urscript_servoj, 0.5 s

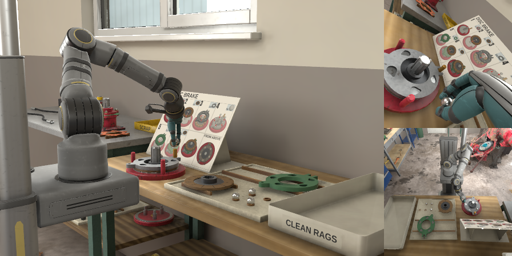R joints -74 43 -76 119 -86 -53 87, 475 140 131, 0 -1 -100, 76 65 0, 13, tips 12 26 105, 20 50 105, 6 52 106. Torso joints 570. Base. Camera -529 -1175 460, 63 76 -17, 77 -63 0
servoj([-1.2903, 0.7497, -1.3187, 2.0776, -1.5063, -0.9269, 1.5170])
rq_move(215)
set_thumb([0.012, 0.026, 0.105])
set_index([0.020, 0.050, 0.105])
set_middle([0.006, 0.052, 0.106])
set_torso([0.570])
set_base([0.000, 0.000, 0.0000])

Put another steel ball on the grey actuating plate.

servoj([-1.4311, 0.7966, -1.2001, 1.8823, -1.5477, -0.8977, 1.6501])
rq_move(220)
set_thumb([0.013, 0.027, 0.105])
set_middle([0.006, 0.052, 0.105])
set_base([0.000, 0.000, 0.0003])
